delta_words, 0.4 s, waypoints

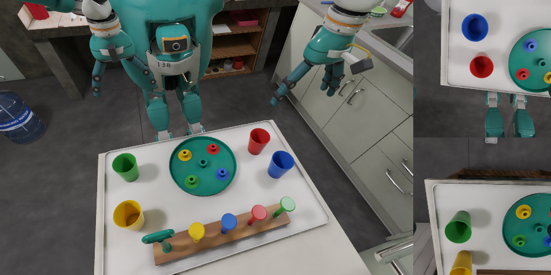R -202 360 435, 0 100 0, 94 0 35, 126, tips 0 -75 146, 12 74 147, -12 74 147. L 232 297 354, 0 100 0, -94 0 -35, 126, tips 0 75 145, 12 -74 147, -12 -74 147. Base. Camera 628, 3 80 60, 100 -4 0

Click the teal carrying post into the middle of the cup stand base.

R up 1 L up 1 away 1 tipaway 0 B598511473
